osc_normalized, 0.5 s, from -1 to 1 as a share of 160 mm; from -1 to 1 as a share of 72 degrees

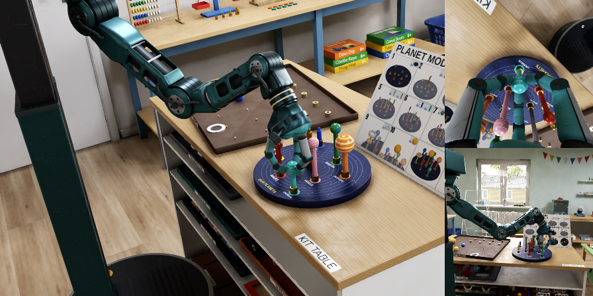R 422 -463 96, 0 0 -100, -28 96 0, 27, tips 0 -21 152, 20 11 152, -19 11 151. Base. Camera -9 -1519 755, 22 86 -46, 94 -31 -12

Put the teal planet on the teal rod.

[0.000, 0.000, 0.000, 0.000, 0.000, 0.000, 0.54, 0.000, -0.053, 0.013, 0.049, 0.022, 0.013, -0.047, 0.021, 0.013, 0.000, 0.000, 0.000]
